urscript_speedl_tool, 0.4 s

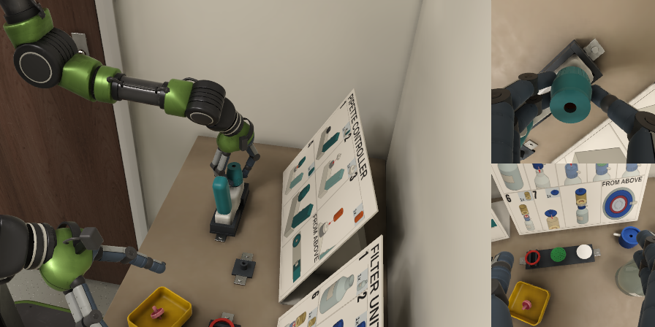R -148 583 439, 74 65 -19, -25 0 -97, 126, tips 0 -75 146, 12 74 147, -12 74 147. L -17 757 947, 0 100 0, 86 0 51, 30, tips 0 23 144, 12 -25 147, -12 -22 146. Base. Camera 828, 1 60 80, 100 -1 0

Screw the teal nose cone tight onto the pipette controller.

speedl(in_tool([0.000, 0.000, 0.000, 0.00, 0.00, 0.00]), a=5) # right
rq_move(0) # right
set_thumb([0.000, 0.000, 0.000]) # right
set_index([0.000, 0.000, 0.000]) # right
set_middle([0.000, 0.000, 0.000]) # right
speedl(in_tool([0.000, 0.000, 0.000, 0.00, 0.00, 0.00]), a=5) # left
rq_move(191) # left
set_thumb([0.000, 0.057, 0.020]) # left
set_index([0.000, -0.062, 0.020]) # left
set_middle([0.000, -0.046, 0.015]) # left
set_base([0.000, 0.000, 0.000])
